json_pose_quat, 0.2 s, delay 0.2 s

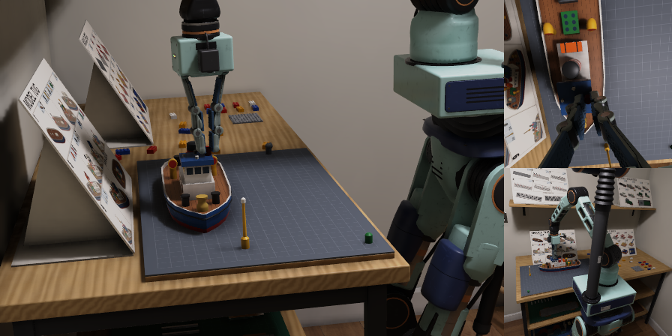R 525 176 961, 0 0 -100, -99 -16 0, 11. Base. Camera 646 1596 1321, -13 -95 -28, -99 15 -4
{"arm": {"position": [0.525, 0.176, 0.961], "rotation": [0.001, 0.762, -0.647, 0.000], "gripper": 0.011}, "base": [0.000, 0.000, 0.000]}

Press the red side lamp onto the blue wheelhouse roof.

{"arm": {"position": [0.525, 0.176, 0.964], "rotation": [0.001, 0.763, -0.647, 0.001], "gripper": 0.000}}
